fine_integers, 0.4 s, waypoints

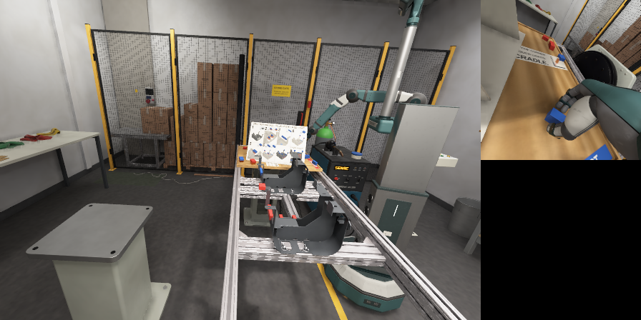R 228 665 32, -13 7 -99, 45 89 0, 34, tips 15 22 124, 21 72 126, 4 72 126. Base. Camera -1478 649 517, 91 26 -34, 29 -95 5
22790,66468,3224,-7003,-29160,-561,3436,1524,2229,12429,2086,7166,12587,434,7163,12569,0,0,0

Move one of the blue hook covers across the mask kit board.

22601,66498,3197,-1481,-32638,233,3430,1514,2250,12428,2127,7199,12541,433,7127,12521,-5,0,-2
